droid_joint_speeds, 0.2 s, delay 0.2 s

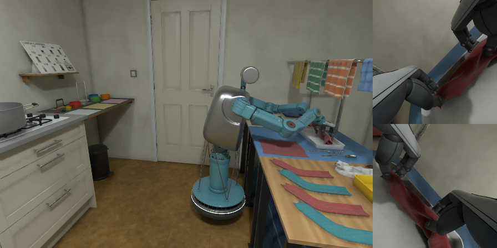R joints 82 13 -56 72 28 -69 38, 739 -71 825, 18 1 -98, 97 16 18, 7, tips 17 32 125, 22 55 126, 3 52 125. L joints 83 14 -58 73 26 -71 45, 738 83 822, 18 0 -98, -98 6 -18, 2, tips 16 -33 125, 22 -54 126, 3 -48 126. Torso joints 148. Base. Camera 11 -1562 1322, -18 94 -29, 98 19 0

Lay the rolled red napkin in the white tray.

[0.00, -0.03, 0.02, -0.07, 0.07, -0.02, -0.02, 1.00, 0.000, 0.000, 0.000, 0.000, 0.000, 0.000, 0.000, 0.000, 0.000, 0.02, -0.04, 0.02, -0.10, 0.11, -0.05, -0.08, 1.00, 0.000, 0.000, 0.000, 0.000, 0.000, 0.000, 0.000, 0.000, 0.000, 0.000, 0.000, 0.000, 0.00]
